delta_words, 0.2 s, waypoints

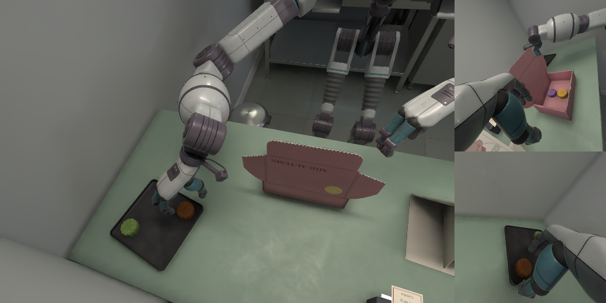R -217 690 310, 0 100 1, -93 0 -38, 78, tips 22 8 154, 30 107 154, 6 108 155. L 341 563 379, -12 99 -6, 90 14 42, 70, tips 21 -13 153, 30 -103 154, 6 -103 154. Base. Camera 1654, -11 82 56, 99 14 0

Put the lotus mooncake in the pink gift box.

R left 12 down 35 near 8 tipaway 0 open 1t500500500i500500500m500500500 L right 0 open 1t500500500i500500500m500500500 B500500500
